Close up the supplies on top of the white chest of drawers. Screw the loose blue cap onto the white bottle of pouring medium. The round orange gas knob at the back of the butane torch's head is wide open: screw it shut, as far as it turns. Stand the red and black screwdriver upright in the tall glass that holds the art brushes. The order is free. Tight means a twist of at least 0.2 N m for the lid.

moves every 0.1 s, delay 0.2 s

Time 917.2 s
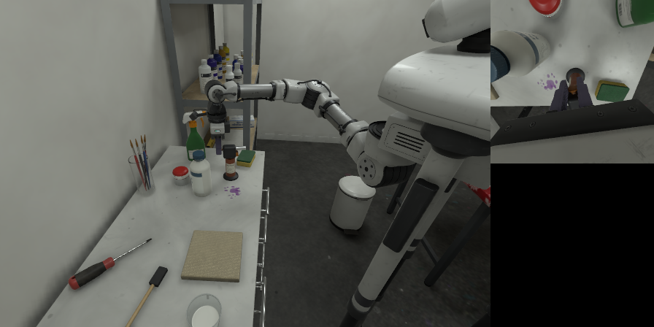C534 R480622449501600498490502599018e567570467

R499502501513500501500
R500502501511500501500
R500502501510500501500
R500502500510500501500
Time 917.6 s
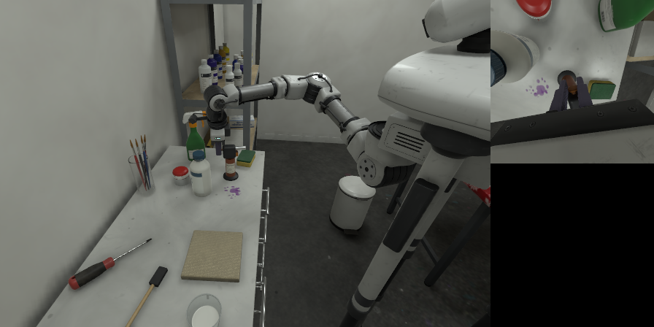C534 R479622449498597523490477597018e566564464

R500502500510500501500
R500502501509500501500
R500501501509500501500
R500501500509500501500
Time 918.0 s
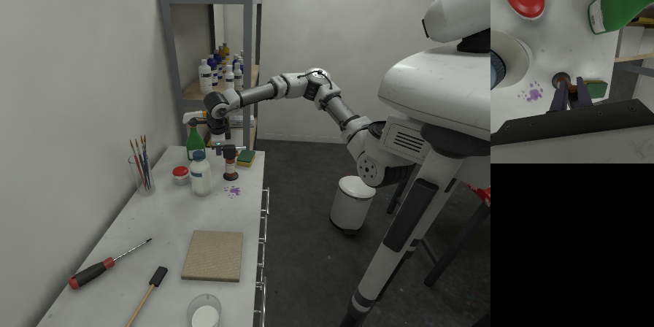C534 R480622450496593538490462592018e565560462

R499501500509500501500
R499501501509500501500
R500501501509500501500
R500500500509500501500
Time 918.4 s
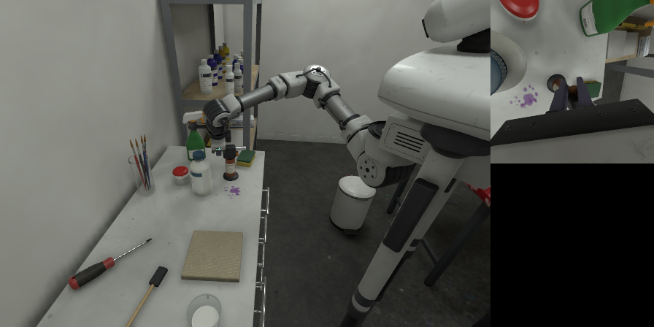C534 R479622450495587548491451587018e563557460

R500500500508500501500
R500500501507500500500
R500500500505500500500
hold
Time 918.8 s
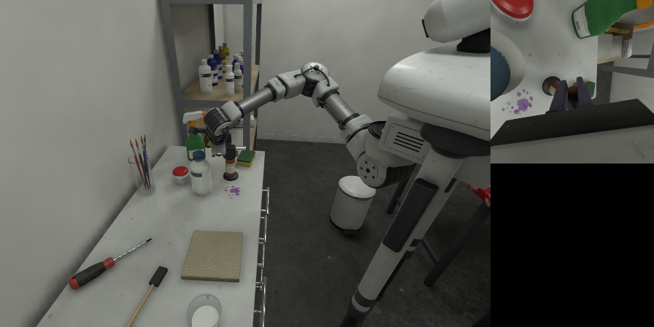C534 R480622450494580560492439579018e560554457

hold
R500501501
hold
R500500500500500500516
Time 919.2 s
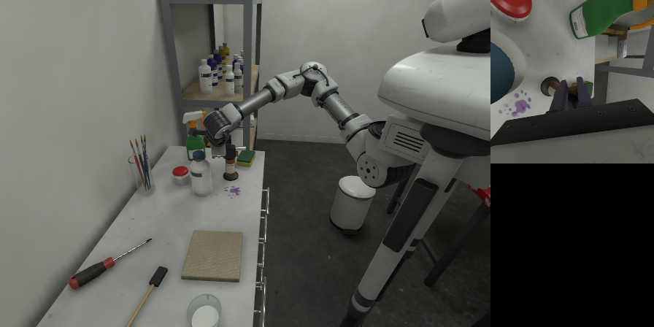C534 R479622450494578563492437577018e559554456

Re500506503
hold
hold
hold
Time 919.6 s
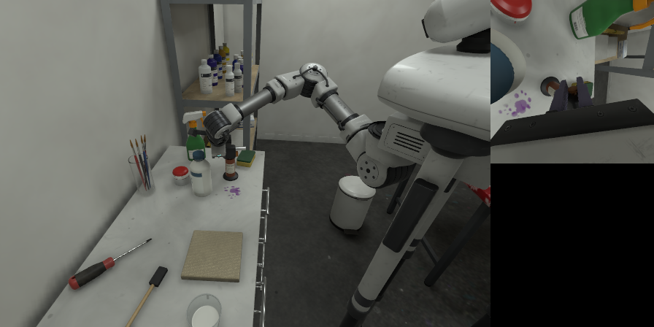C534 R479622450494578563492437577024e559555457

hold
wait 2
R500496497e499504502
R500491493500500501500e499505502
R498483488499501503500e500498499
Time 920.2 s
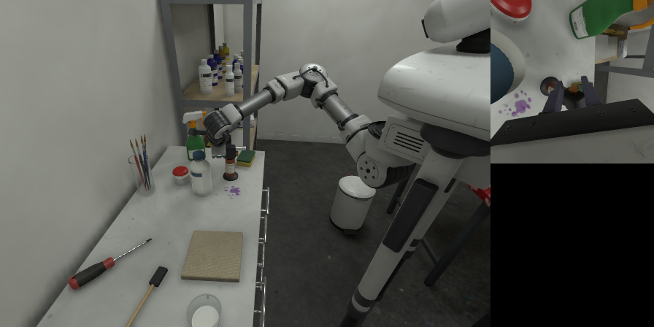C534 R479622450494578563492437577034e559555457

R494473482497501507503e502492497
R488463478494502513500e502498500
R483457476492504518504e501506504
R478458477489505521500e500506503
